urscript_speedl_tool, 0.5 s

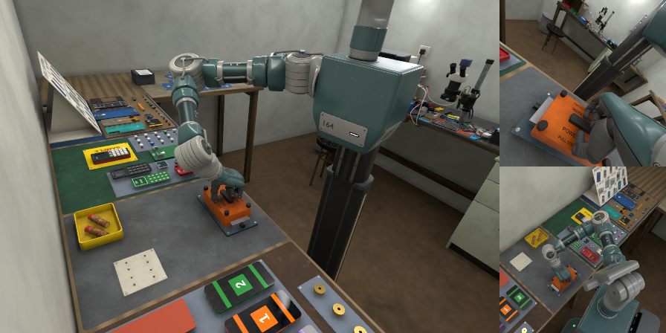R -22 546 698, 2 100 3, 84 -4 54, 14, tips 18 26 106, 18 67 108, 7 44 68, -10 42 58, -22 41 54. Base. Camera 591, 4 52 85, 100 -8 0

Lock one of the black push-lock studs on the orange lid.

speedl(in_tool([0.006, 0.005, -0.067, 0.00, 0.00, 0.00]), a=5)
rq_move(233)
set_thumb([0.000, 0.011, 0.000])
set_index([0.000, -0.010, 0.000])
set_middle([0.000, 0.000, 0.010])
set_ring([0.000, -0.004, 0.011])
set_little([0.002, -0.003, 0.008])
set_base([0.000, 0.000, 0.000])
